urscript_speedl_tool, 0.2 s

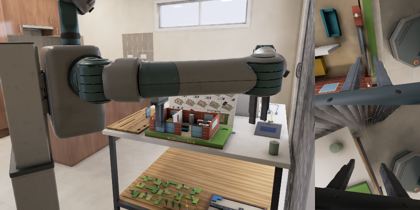R 405 300 912, 0 100 0, -84 0 -55, 66. L 6 418 1219, 0 100 0, -45 0 -89, 28. Base. Camera 478, 0 25 97, 100 2 0

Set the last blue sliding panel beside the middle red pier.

speedl(in_tool([0.000, 0.000, 0.000, 0.00, 0.00, 0.00]), a=5) # right
rq_move(124) # right
speedl(in_tool([0.000, -0.001, -0.016, 0.00, 0.00, 0.00]), a=5) # left
rq_move(199) # left
set_base([0.000, 0.000, 0.00])
